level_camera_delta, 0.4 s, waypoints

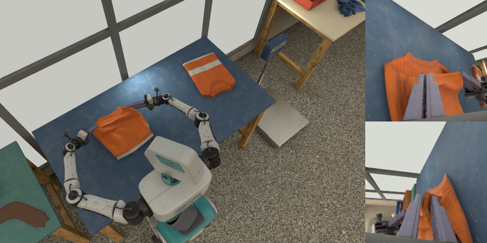R -310 1614 1021, -97 21 -12, 20 98 3, 19. L -513 1594 849, 33 47 82, 46 -84 30, 3. Base. Camera 1684, 2 87 49, 100 -3 0

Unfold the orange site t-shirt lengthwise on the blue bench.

R499499499500500500481 L500500500500500500498 B500500500
